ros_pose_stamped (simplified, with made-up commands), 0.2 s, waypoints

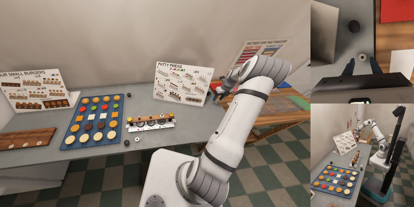R 655 -182 52, 1 0 -100, 38 -93 0, 46. Base. Head 15 52. Camera -3 169 684, 60 16 -78, 25 -97 0
pose: {position: {x: 0.6546, y: -0.1817, z: 0.0516}, orientation: {x: 0.981, y: 0.192, z: 0.003, w: 0.000}}
gripper: {position: 0.0457}
base: {forward: 0.0000, left: 0.0000, turn_left: 0.000}
head: {pan: 0.253, tilt: 0.899}

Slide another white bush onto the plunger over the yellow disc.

pose: {position: {x: 0.6534, y: -0.1826, z: 0.0220}, orientation: {x: 0.982, y: 0.189, z: 0.004, w: 0.003}}
base: {forward: -0.0003, left: 0.0000, turn_left: 0.000}
head: {pan: 0.239, tilt: 0.897}
